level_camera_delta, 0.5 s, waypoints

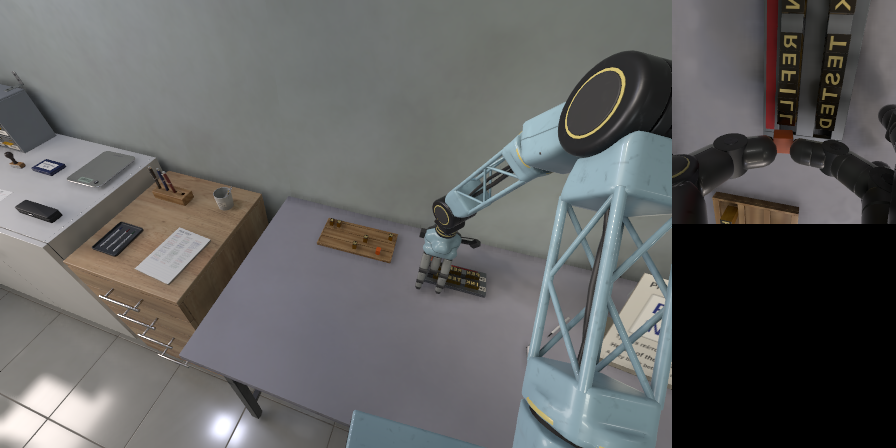R 317 842 641, 6 98 16, -32 17 -93, 10, tips 0 -19 158, 30 94 176, 0 15 160, -30 98 175. Camera 1645, 0 72 69, 100 0 0

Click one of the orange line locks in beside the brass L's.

R499512500499500497490t500504497i500500500m500492496r500496501
